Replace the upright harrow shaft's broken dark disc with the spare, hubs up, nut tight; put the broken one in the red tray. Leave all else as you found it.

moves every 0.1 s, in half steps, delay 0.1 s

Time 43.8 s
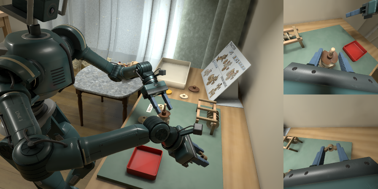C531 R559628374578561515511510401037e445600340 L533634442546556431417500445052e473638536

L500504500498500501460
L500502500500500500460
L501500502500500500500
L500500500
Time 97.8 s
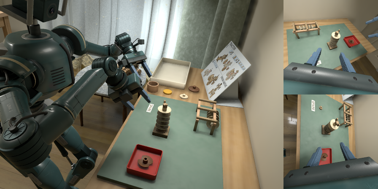C531 R507611419556577530582442495060e443588338 L511614478553559439425500434060e460622571

R502502499500500500500
hold
R500500500
hold
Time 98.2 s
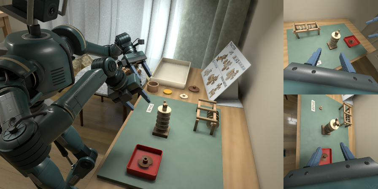C531 R507611419556577531581442495060e442588338 L511614478553559439425500434060e460622571

hold
hold
hold
hold
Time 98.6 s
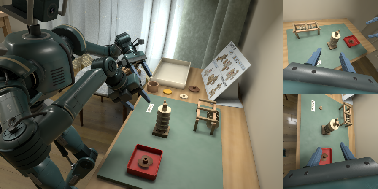C531 R507611419556577531581442495060e443588338 L511614478553559439425500434060e460622571

hold
hold
hold
hold
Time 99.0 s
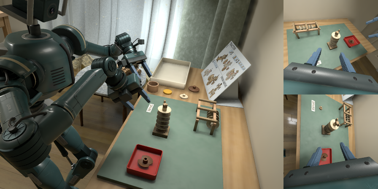C531 R507611419556577531581442495060e443588338 L511614478553559439425500434060e460622571

done
